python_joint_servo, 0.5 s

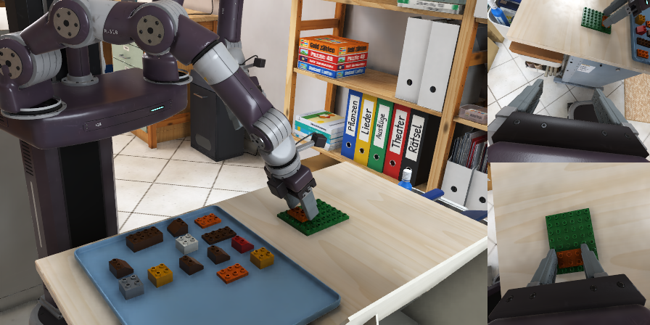R joints -24 58 20 58 43 33 93, 550 126 33, 11 46 -88, 97 -22 1, 47. L joints 68 7 41 136 101 39 -1, 261 312 108, 60 -18 -78, -21 -97 6, 94. Torso joints 634. Base. Camera 1020 -665 537, -57 71 -41, 77 64 4
right.servo_j([-0.426, 1.008, 0.355, 1.011, 0.755, 0.580, 1.618])
right.gripper.move(0.047)
left.servo_j([1.183, 0.116, 0.719, 2.377, 1.755, 0.686, -0.017])
left.gripper.move(0.094)
torso.move(0.634)
base.move(0.000, 0.000, 0.000)

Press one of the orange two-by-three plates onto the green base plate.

right.servo_j([-0.427, 1.072, 0.345, 0.968, 0.756, 0.578, 1.617])
right.gripper.move(0.037)
left.servo_j([1.174, 0.119, 0.716, 2.373, 1.759, 0.684, -0.011])
base.move(0.000, 0.000, 0.001)
